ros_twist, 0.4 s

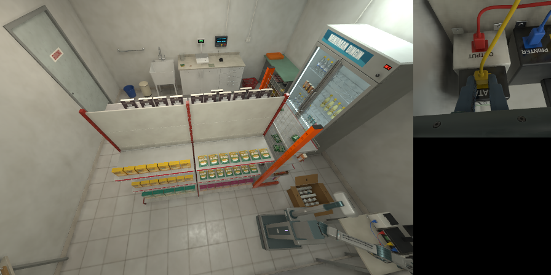R 814 -296 111, 73 8 -68, -10 100 1, 17. Base. Camera -1114 5 1804, 4 57 -82, 100 -4 2

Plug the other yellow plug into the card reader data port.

twist: {linear: {x: 0.019, y: 0.001, z: -0.002}, angular: {x: 0.00, y: 0.00, z: 0.00}}
gripper: {position: 0.000}
cmd_vel: {linear: {x: -0.001, y: 0.000}, angular: {z: -0.003}}
